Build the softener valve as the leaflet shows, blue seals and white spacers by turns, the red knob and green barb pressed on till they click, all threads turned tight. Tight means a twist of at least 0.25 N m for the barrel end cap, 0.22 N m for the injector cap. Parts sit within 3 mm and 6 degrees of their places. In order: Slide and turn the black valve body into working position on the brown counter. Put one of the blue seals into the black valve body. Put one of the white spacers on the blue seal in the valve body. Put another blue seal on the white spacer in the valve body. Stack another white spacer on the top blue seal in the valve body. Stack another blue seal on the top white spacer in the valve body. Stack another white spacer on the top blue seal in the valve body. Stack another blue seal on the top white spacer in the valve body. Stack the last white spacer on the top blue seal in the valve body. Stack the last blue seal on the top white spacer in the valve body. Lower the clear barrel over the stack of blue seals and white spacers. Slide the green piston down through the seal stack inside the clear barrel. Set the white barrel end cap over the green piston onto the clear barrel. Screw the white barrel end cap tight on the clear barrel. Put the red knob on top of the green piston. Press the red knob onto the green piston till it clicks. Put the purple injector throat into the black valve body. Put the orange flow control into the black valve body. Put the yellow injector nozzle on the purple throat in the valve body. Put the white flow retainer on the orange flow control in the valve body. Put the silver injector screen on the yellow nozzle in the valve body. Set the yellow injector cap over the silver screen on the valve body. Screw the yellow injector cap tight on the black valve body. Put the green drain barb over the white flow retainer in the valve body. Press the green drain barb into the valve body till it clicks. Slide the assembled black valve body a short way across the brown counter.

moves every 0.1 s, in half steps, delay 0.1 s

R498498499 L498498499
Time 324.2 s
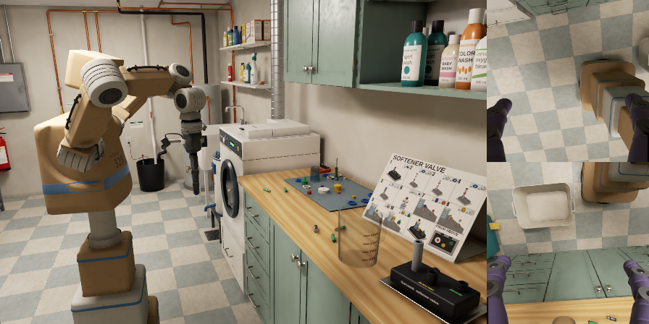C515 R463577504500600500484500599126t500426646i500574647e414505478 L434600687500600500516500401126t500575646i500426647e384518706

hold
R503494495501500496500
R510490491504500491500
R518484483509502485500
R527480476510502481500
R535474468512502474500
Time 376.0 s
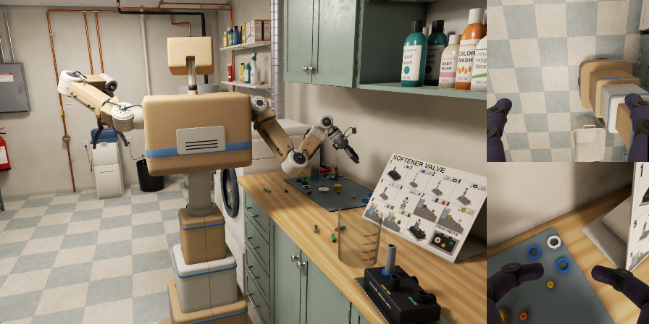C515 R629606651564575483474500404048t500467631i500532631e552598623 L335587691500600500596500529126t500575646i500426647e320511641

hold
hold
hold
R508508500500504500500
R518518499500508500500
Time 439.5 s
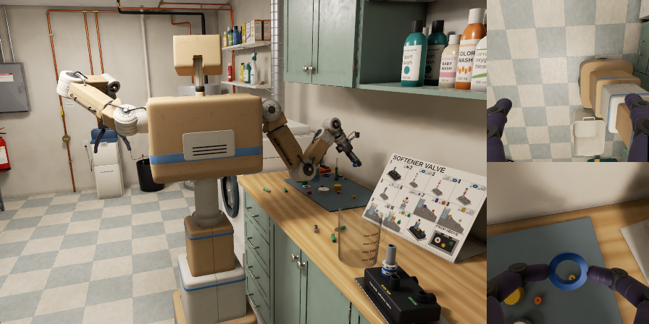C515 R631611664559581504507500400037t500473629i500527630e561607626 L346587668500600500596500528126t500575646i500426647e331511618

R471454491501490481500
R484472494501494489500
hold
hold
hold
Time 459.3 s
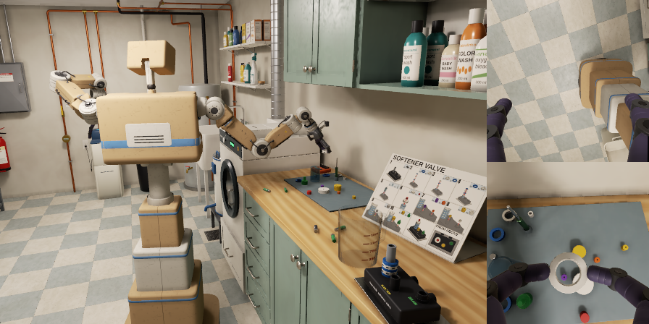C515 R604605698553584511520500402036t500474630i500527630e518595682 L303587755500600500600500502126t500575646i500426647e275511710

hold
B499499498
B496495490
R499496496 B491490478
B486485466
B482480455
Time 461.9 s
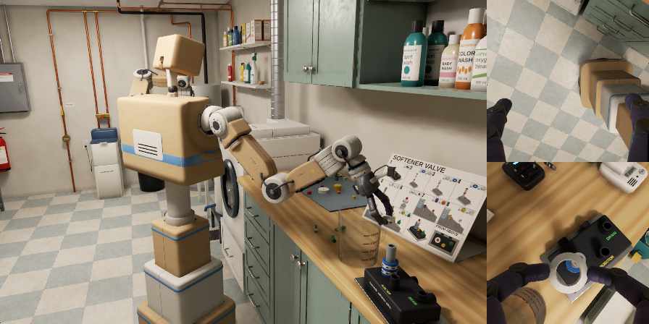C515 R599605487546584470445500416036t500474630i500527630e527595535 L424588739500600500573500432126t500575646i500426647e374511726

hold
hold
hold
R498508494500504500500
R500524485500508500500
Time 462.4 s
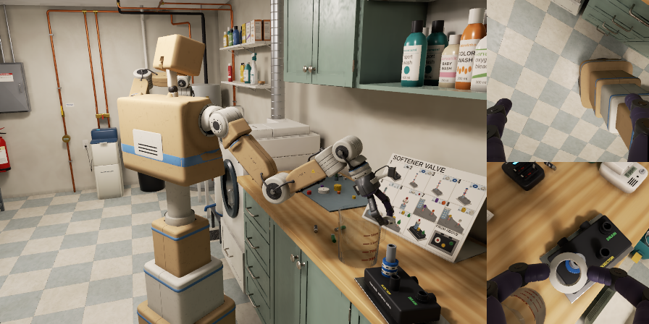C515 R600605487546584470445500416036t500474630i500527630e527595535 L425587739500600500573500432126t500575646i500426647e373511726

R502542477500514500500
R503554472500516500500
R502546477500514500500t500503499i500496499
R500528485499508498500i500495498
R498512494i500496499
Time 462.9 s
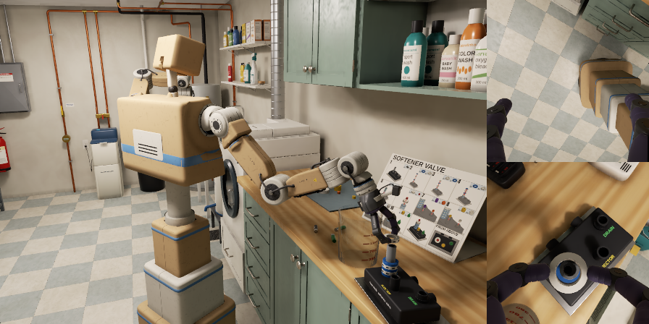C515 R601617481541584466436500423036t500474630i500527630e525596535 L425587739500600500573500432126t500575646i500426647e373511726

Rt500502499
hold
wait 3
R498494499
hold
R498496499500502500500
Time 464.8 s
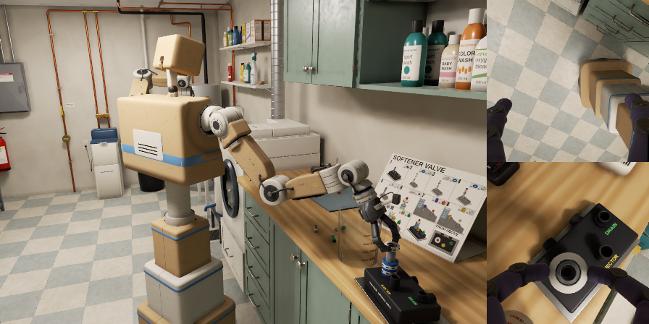C515 R601623481541584465435500424036t500474630i500527630e525597536 L425587739500600500573500432126t500575646i500426647e373511726

R498532499
R498530501
R496522501
R496514501
R498504499
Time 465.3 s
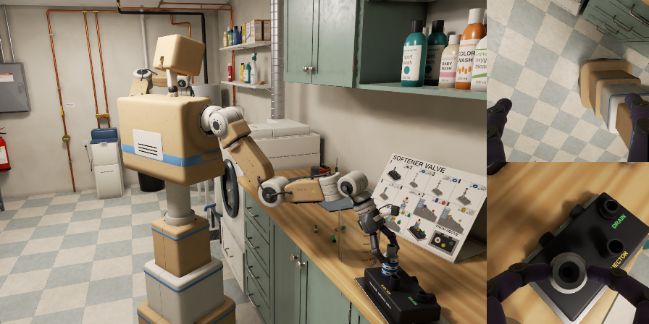C515 R601631481541584465435500424036t500474630i500527630e524599539 L425587739500600500573500432126t500575646i500426647e373511726

R498500499
hold
hold
R496496501500498500500i500497499
Rt500501500i500499500
Rt500499500i500501500
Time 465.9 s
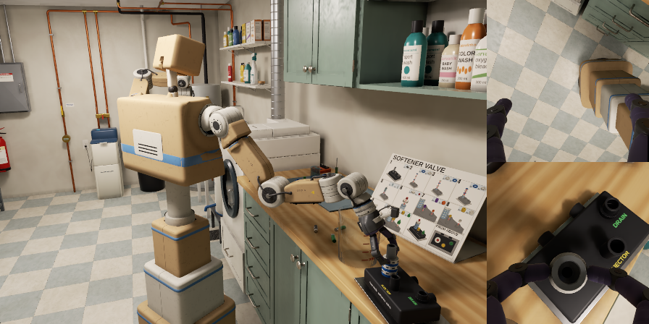C515 R601632481542584465435500424037t500474630i500527630e524599539 L425587739500600500573500432126t500575646i500426647e373511726

R498494501t500496500i500503500
R498490501500502500500t500494500i500505501
R496482501i500505501
R489466505500504500500t500497501
R483452513499508498500i500501500
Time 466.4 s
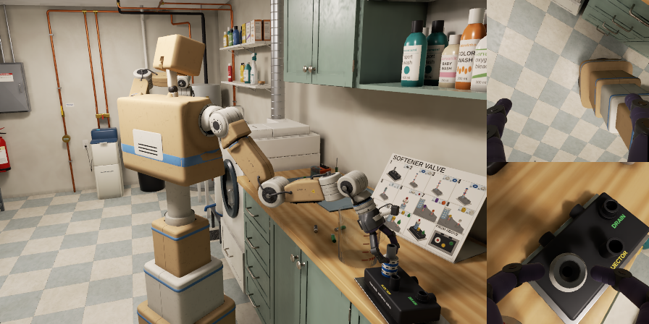C515 R601630481541584465435500424047t500468630i500532631e524599539 L425587739500600500573500432126t500575646i500426647e373511726

R476436521498516499500
R474424527498522499500
R475416531499526498500
R477422531500528500500
R481438523500522500500
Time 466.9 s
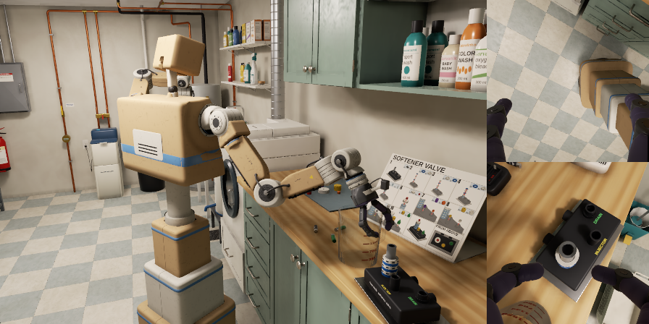C515 R595612487536582456422500437049t500467631i500532631e519597530 L424587739500600500573500432126t500575646i500426647e373511726

R487460514500516500500
R493480506
hold
hold
hold
B500500502
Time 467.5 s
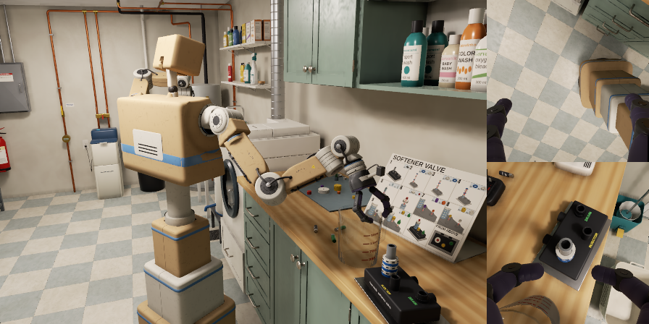C515 R593605490531582453417500445049t500467631i500532631e519591522 L425587739500600500573500432126t500575646i500426647e373511726

B502502508
B505504517
R497494503 B508507527
B510509537
B511511546
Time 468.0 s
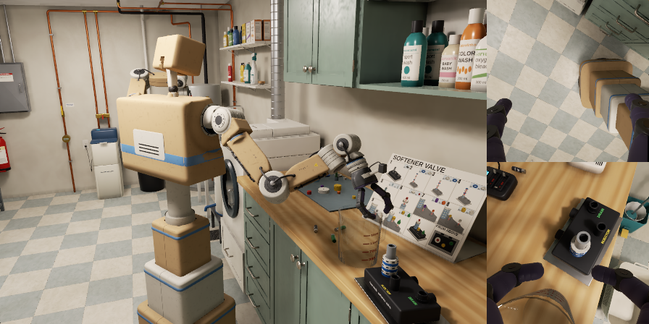C515 R599605500534583455419500441049t500467631i500532631e523591529 L419587740500600500576500435126t500575646i500426647e368511726

B513513553
B515514560
B517516566
B519518572
B519519575
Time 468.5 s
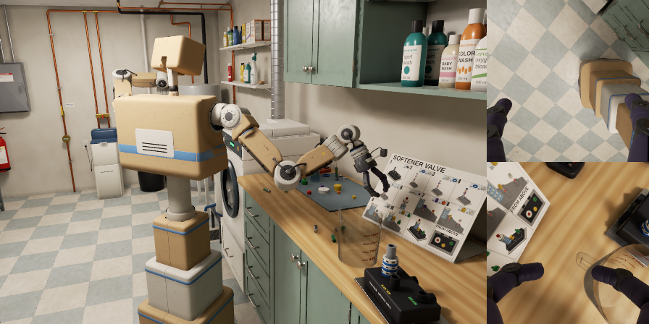C515 R617605547542582462433500425049t500467631i500532631e537591560 L391587746500600500588500452126t500575646i500426647e345511721

B520520580
B520520581
B521520582
B521521584
B521521583
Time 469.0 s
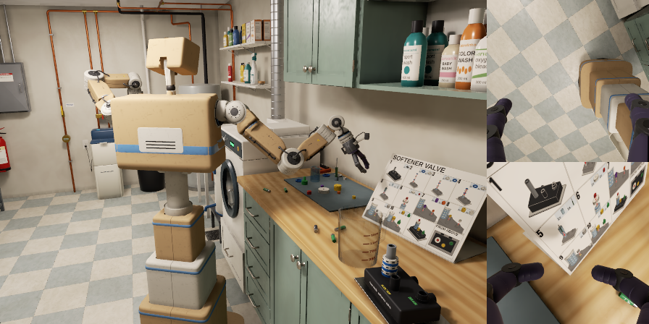C515 R625605619551582476457500410049t500467631i500532631e545591608 L352587744500600500598500479126t500575646i500426647e315511707

B520519578
B519519576
B518518572
B517517567
B515514559
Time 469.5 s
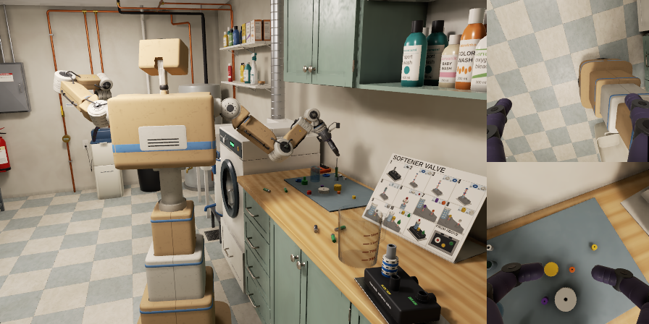C515 R613605690556582492485500401049t500467631i500532631e539591656 L315587731500600500600500508126t500575646i500426647e290511684

B513513553
B511511545
B509508535
B507506526
B505504517
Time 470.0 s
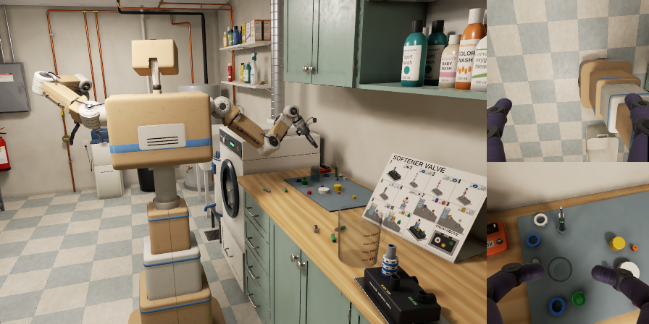C515 R594605731557582502503500400049t500467631i500532631e528591684 L294588717500600500596500526126t500575646i500426647e278511667

B502502507
hold
hold
hold
hold
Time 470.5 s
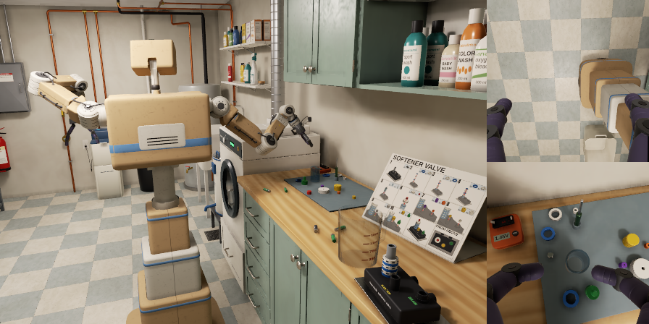C515 R591605737556582504507500400049t500467631i500532631e526591689 L291587715500600500596500529126t500575646i500426647e277511664

hold
hold
hold
R495504495501504504500
R490516494500506508500
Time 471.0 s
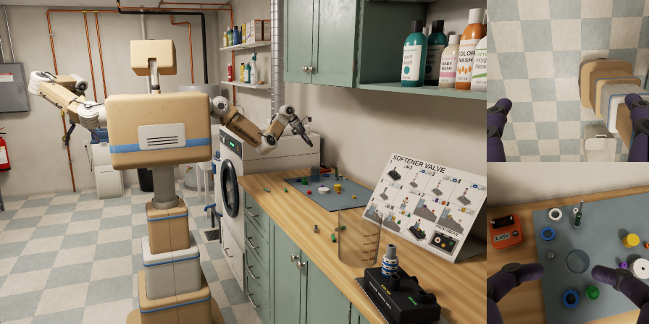C515 R591605737556583504506500400049t500467631i500532631e526591689 L291587715500600500596500529126t500575646i500426647e277511664

R484532494499512513500
R480544493499516519500
R477552491502520522500
R475556490502522524500
R473556491502520524500
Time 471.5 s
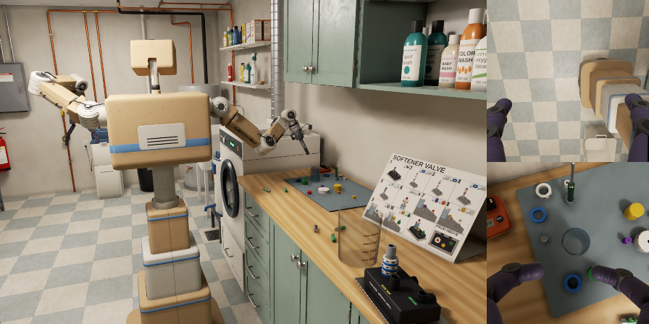C515 R586617736543590497492500400049t500467631i500532631e525592691 L291587715500600500596500529126t500575646i500426647e277511664

R472558489504520524500
R472558489504522524500
R472558489506522523500
R474560488506520521500
R477560490507518519500
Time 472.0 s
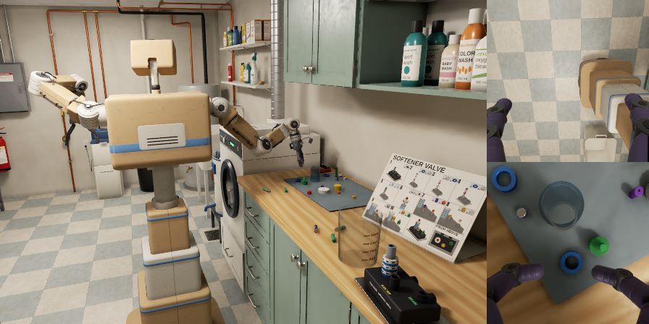C515 R578633734521598494473500404049t500467631i500532631e520595696 L291587715500600500596500529126t500575646i500426647e277511664

R481548492506514515500
R488530495503508510500
R493514496
hold
R499496496
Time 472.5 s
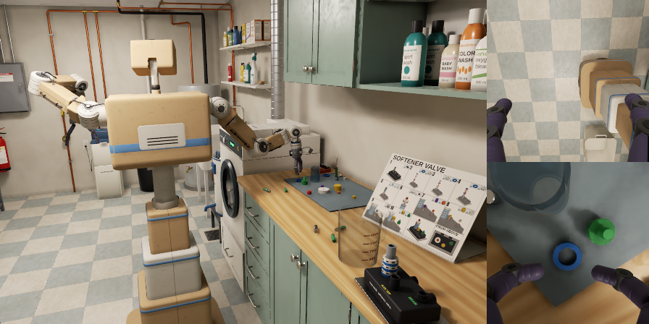C515 R575643733511599495465500406049t500467631i500532631e516598699 L291587715500600500596500529126t500575646i500426647e277511664

hold
R499498498
R499504498
R499514498
R499530498
R499540498
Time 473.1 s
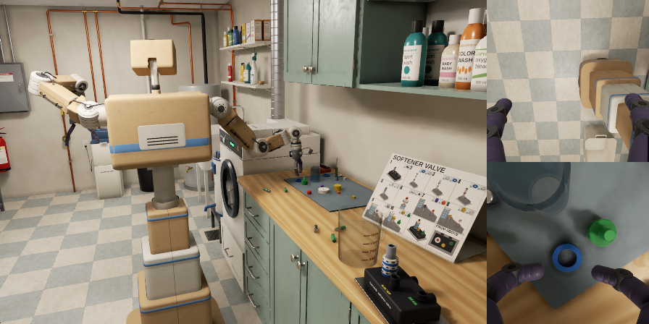C515 R575645732511599495465500406049t500467631i500532631e516598699 L291587715500600500596500529126t500575646i500426647e277511664

R499538498
R499532498
R499518498
R499508498501500498500
hold
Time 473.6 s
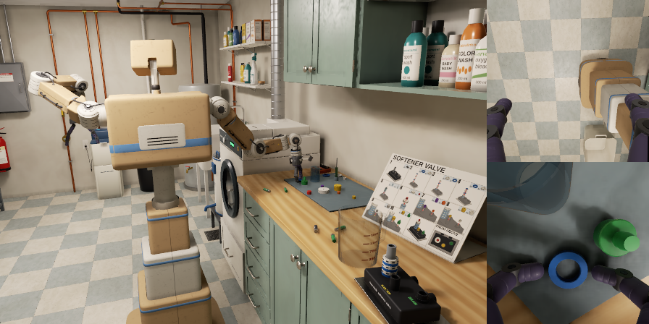C515 R575654733511599495465500406049t500467631i500532631e513599702 L291587715500600500596500529126t500575646i500426647e277511664

hold
hold
Rt500505499i500495500
hold
hold
Rt500506500i500495500
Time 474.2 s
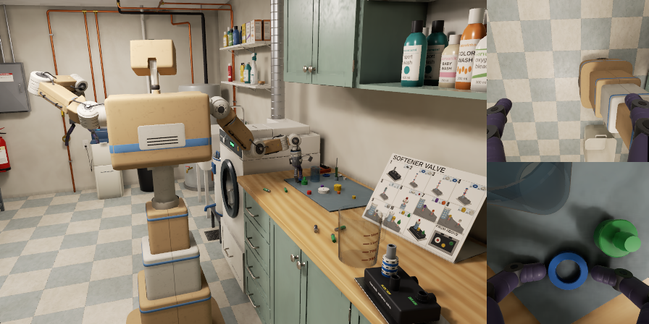C515 R575655733512599496465500406044t500471630i500531631e513600702 L291587715500600500596500529126t500575646i500426647e277511664

Ri500495500
Ri500495500
Rt500499499i500497499
Rt500500499i500495498
Rt500501499
R499494498i500495499
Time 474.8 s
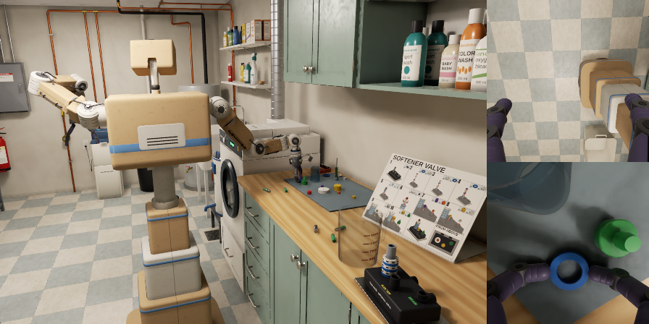C515 R575655733512599496465500406038t500474630i500528630e512600702 L291587715500600500596500529126t500575646i500426647e277511664

R499488496t500502499
R499480496t500503499
R499472496499498498500
R499466498499496498500
R501462498499494496500
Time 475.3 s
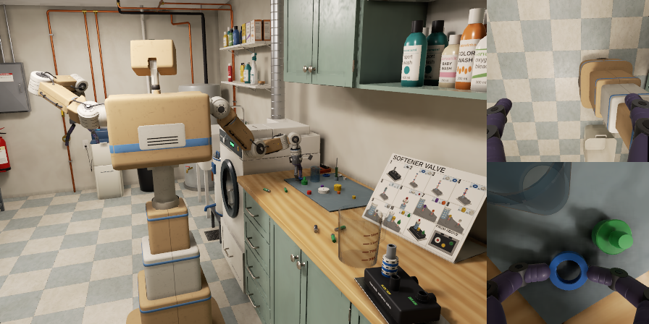C515 R575652732512599496466500406036t500474630i500527630e513600701 L291587715500600500596500529126t500575646i500426647e277511664

R507452496498490492500
R513442493497484488500
R518434489496478486500
R526428487496472485500
R531426486498470484500
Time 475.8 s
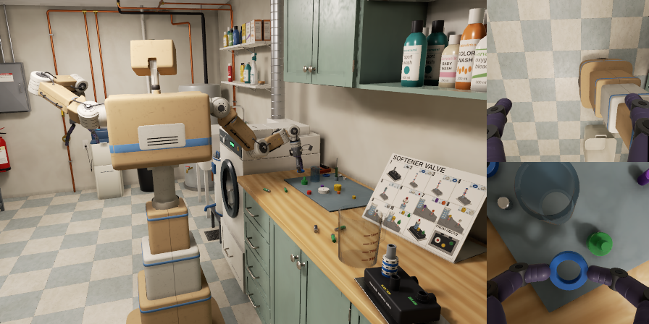C515 R578639731521598496477500403036t500474630i500527630e517598695 L291587715500600500596500529126t500575646i500426647e277511664

R533428485497468482500
R533432483499468482500
R535432483499470482500
R537434482502470483500
R537434482502468483500
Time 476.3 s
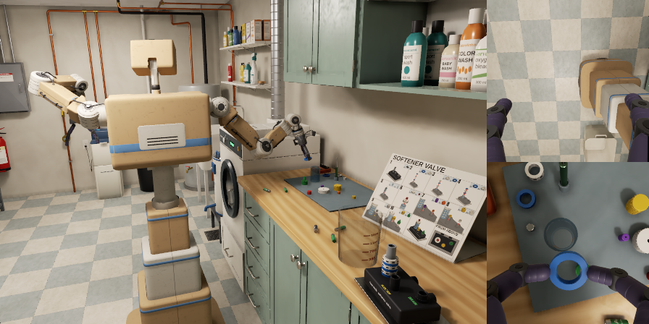C515 R587621728537593502506500400036t500474630i500527630e521596690 L291587715500600500596500529126t500575646i500426647e277511664

R535438483504470483500
R533442483504474483500t500503499i500496499
R523458486503480487500
R514472490502486491500
R507484494
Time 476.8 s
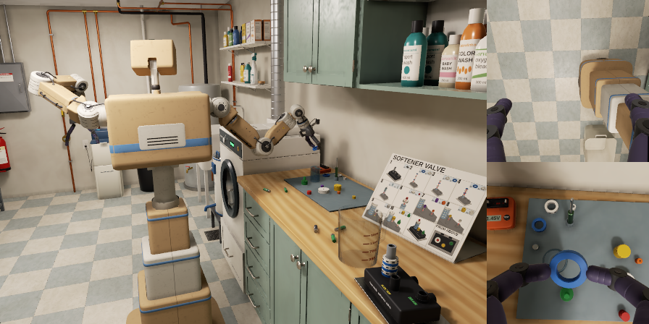C515 R597606725547587516531500405035t500474630i500526630e522595692 L291587715500600500596500529126t500575646i500426647e277511664

hold
hold
hold
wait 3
R498496499
hold
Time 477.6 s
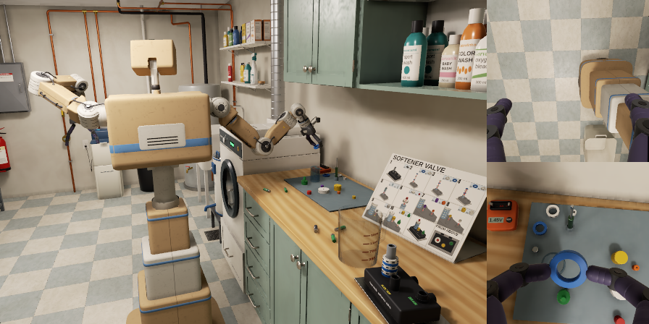C515 R598604724549586517534500406035t500474630i500526630e522595693 L291587715500600500596500529126t500575646i500426647e277511664

hold
hold
B500499498
B498497492
B496495483
B494492473
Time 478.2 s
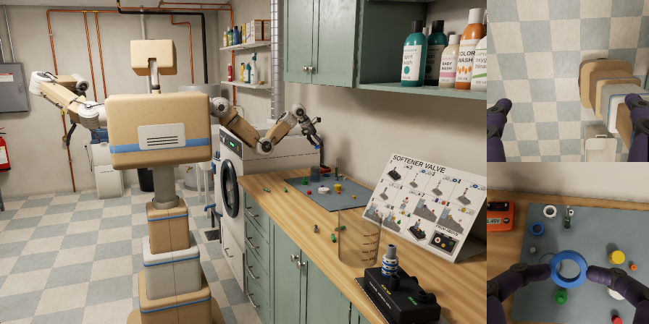C515 R599604721549586517532500405035t500474630i500526630e523595691 L293588716500600500596500528126t500575646i500426647e277511665

B492489464
B490485455
B488483446
B486481439
B484479433
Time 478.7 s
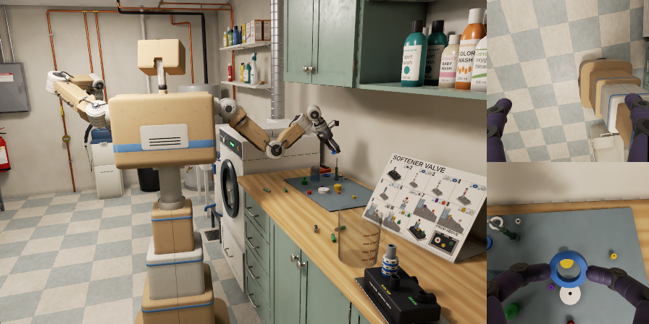C515 R616604687551586509517500401035t500474630i500526630e534595672 L312587730500600500599500512126t500575646i500426647e288511681

B483477428
B482477424
R499498498 B481476421
B480475417
B480475417
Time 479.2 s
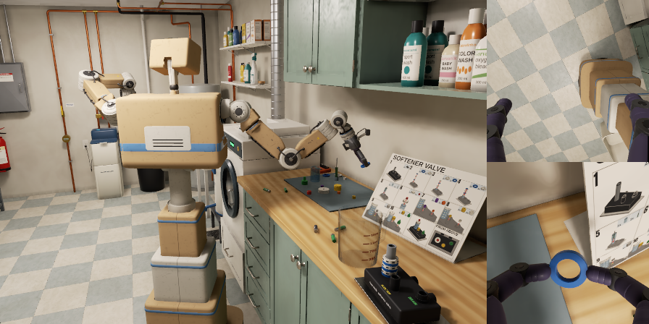C515 R631604621551586495489500401035t500474630i500526630e548595630 L351587747500600500599500485126t500575646i500426647e312511705

B480474417
B481475419
B482476421
B482477423
B483477427
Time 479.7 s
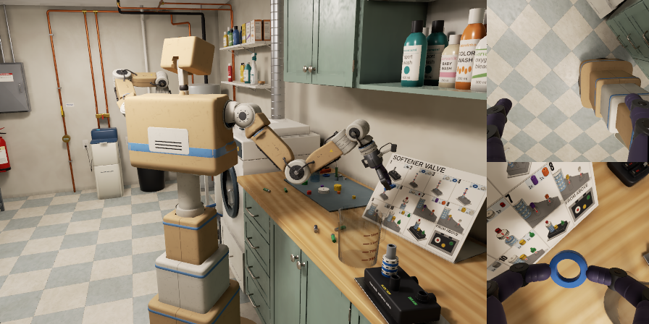C515 R626604549547586480460500408035t500474630i500526630e549595582 L396587752500600500590500456126t500575646i500426647e347511723

B484479432
B486482441
B488483446
B490486455
B491488462
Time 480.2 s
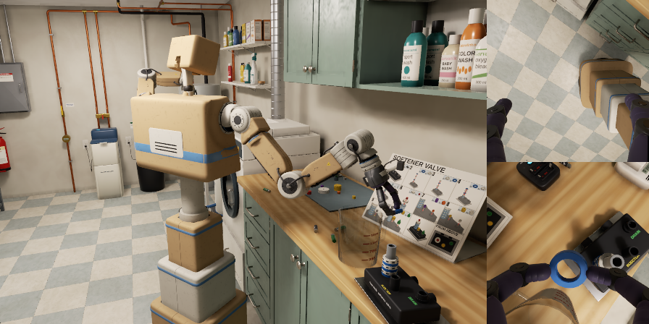C515 R608604497542586469440500420035t500474630i500526630e540595545 L430587746500600500577500437126t500575646i500426647e377511730

B494491473
B496494481
B498497490
hold
hold
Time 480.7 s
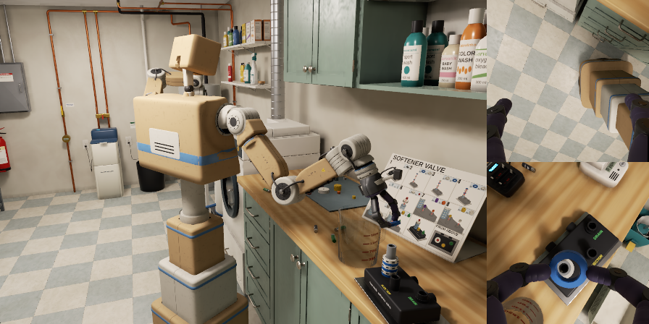C515 R599604480539586466434500425035t500474630i500526630e534595531 L441587743500600500572500431126t500575646i500426647e390511731

hold
hold
R498502499503500503500
R498508501506500509500
R500514500512500513500
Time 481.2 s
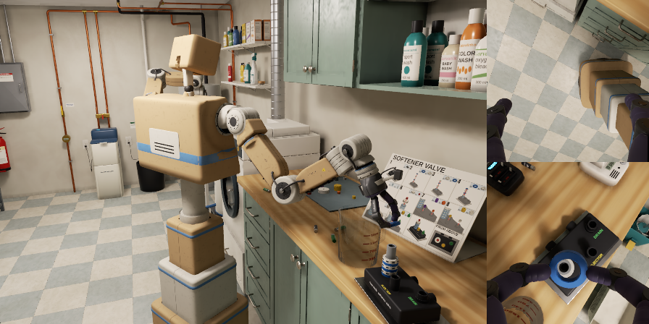C515 R599605480537587467434500425035t500474630i500526630e534594531 L441587743500600500572500431126t500575646i500426647e390511731

R502522499517500518500
R504528499520500522500
R502532499521498526500
R502534499521498524500
R502532499518500522500
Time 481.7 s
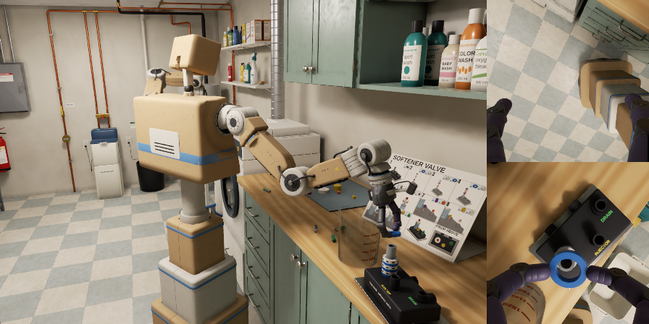C515 R600613481520597483435500424035t500474630i500526630e541587528 L441587743500600500572500431126t500575646i500426647e390511731

R500526500514500515500
R498518501509500510500
hold
hold
hold
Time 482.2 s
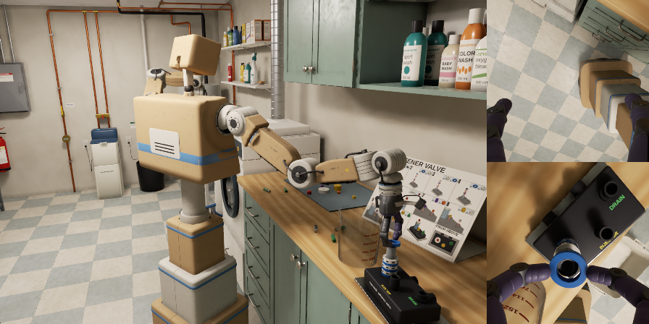C515 R601619481509599492435500424035t500474630i500526630e546580527 L441587743500600500572500431126t500575646i500426647e389511731

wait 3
R496496499
hold
hold
R498498499
hold
hold
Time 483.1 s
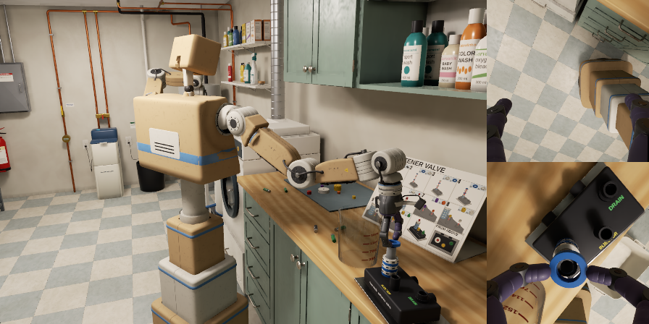C515 R600619481509599492435500424035t500474630i500526630e546580527 L441587743500600500572500431126t500575646i500426647e389511731

R496496501
R497498503
R497502503
R499508502
R499516502
R496524501t500504498i500497500
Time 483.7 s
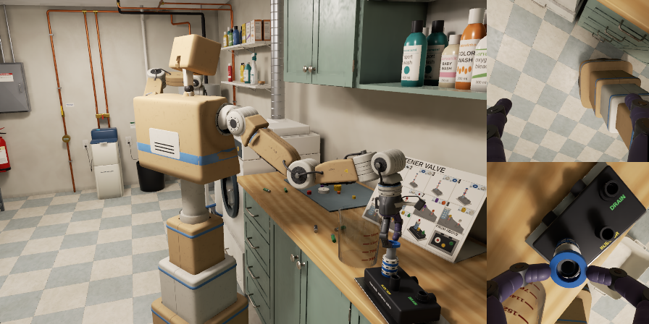C515 R601620481509599492435500424035t500474630i500526630e546580528 L441587743500600500572500431126t500575646i500426647e389511731

R496530499
R498530499
R498524501
R496514501
R496508501
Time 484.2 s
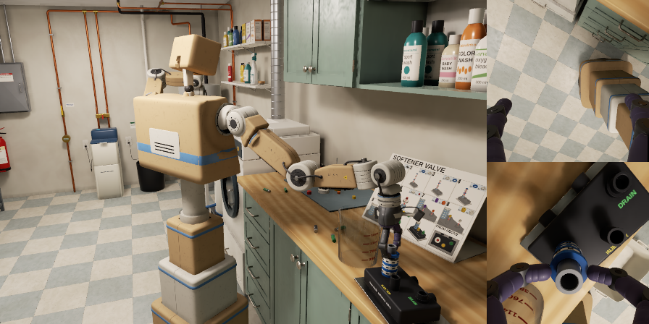C515 R601628481509599492435500424035t500475629i500527631e546583529 L441587743500600500572500431126t500575646i500426647e389511731

hold
hold
hold
hold
R498498499500498500500t500501500i500497499
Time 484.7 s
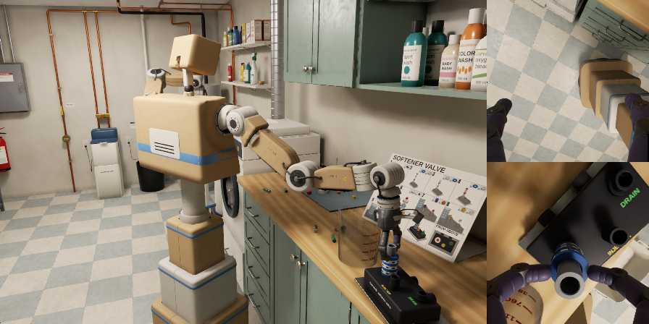C515 R601629481509599492435500424035t500476629i500528631e546583530 L441587743500600500572500431126t500575646i500426647e389511731

Rt500500501i500499500
Rt500498500i500502500
R496496501t500495500i500504500
R496488501499500498500t500493501i500506501
R494476502497500497500t500494501i500504500
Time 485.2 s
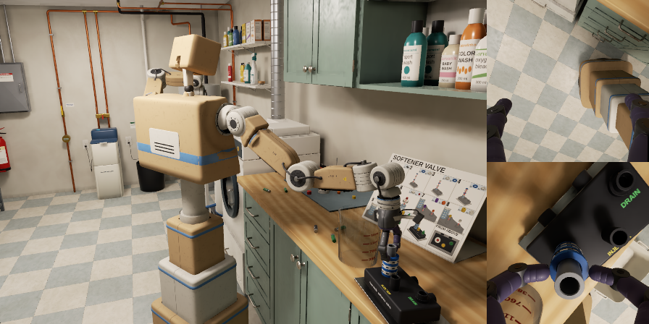C515 R600629481509599492436500424041t500472629i500530632e546583530 L441587743500600500572500431126t500575646i500426647e390511731

R489462505494496491500t500496501i500502500
R482452511490492486500i500500499
R477450516484490479500
R476450519481488476500
R476454521483486473500
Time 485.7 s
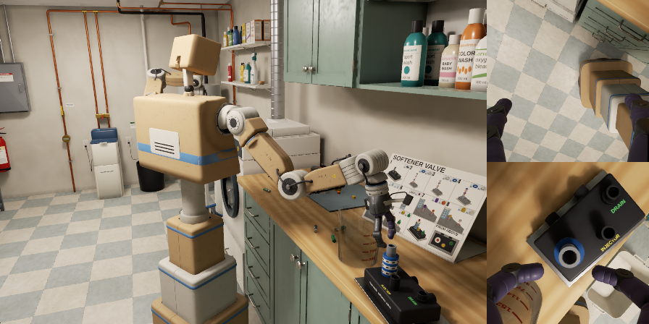C515 R598619484523596483440500420049t500467630i500533631e539591531 L441587743500600500572500431126t500575646i500426647e389511731

R478456520483486473500
R480460520483486473500
R480464518485486475500
R483474513489490480500
R488482509493494487500
